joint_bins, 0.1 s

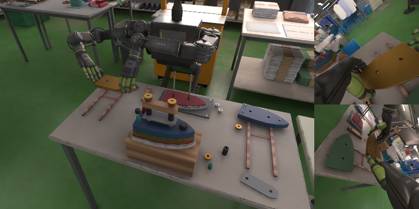R joints 48 74 -31 99 105 -73 -52, 466 -359 68, 23 -2 -97, 39 92 7, 16, tips 55 104 75, 27 129 106, 6 140 116, -17 142 101, -40 126 81. L joints 99 2 -86 86 62 -87 83, 510 -109 103, 1 -6 -100, -100 3 -1, 66, tips 14 -6 124, 21 -89 126, 4 -85 125, -13 -82 122, -28 -83 109. Torso joints 235. Base. Camera 1231 305 667, -72 -26 -64, -34 94 0

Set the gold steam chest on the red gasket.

132 127 129 132 127 125 135 50 128 128 128 127 128 128 128 128 128 128 128 128 128 128 128 130 131 131 132 131 123 129 135 128 128 128 128 128 128 128 128 128 128 128 128 128 128 128 128 128 128 128
